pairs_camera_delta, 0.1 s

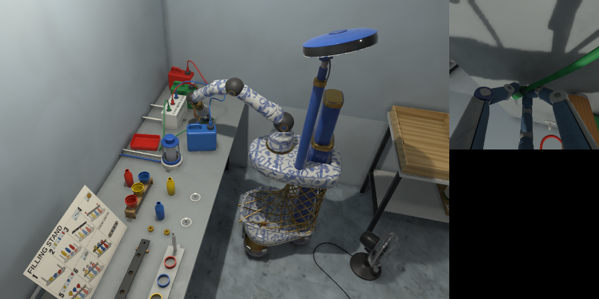R -99 -193 2233, 35 42 84, -65 -53 54, 8, tips 0 -17 145, 6 7 143, -4 9 143. Base. Camera 1415, 3 -73 -68

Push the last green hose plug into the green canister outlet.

position x=+1 y=-28 z=-26 rotation rx=+0.1 ry=+0.1 rz=+0.0 grip=+17 thumb thumb_x=+0 thumb_y=+30 thumb_z=-19 index index_x=-26 index_y=-19 index_z=-25 middle middle_x=+25 middle_y=-21 middle_z=-26 | base forward=+0 left=+0 turn_left=+0.0
